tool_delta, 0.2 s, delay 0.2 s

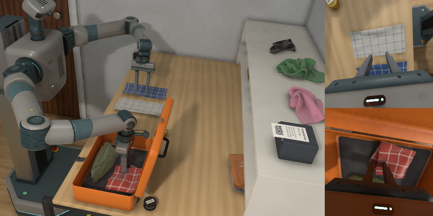R -97 1034 1009, 0 100 -1, -18 -1 -98, 28. L -58 976 1581, -3 99 -17, -98 0 18, 50. Base. Camera 1068, 4 57 82, 100 -6 0

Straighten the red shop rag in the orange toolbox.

R511498498480500500500 L500500500 B500500500
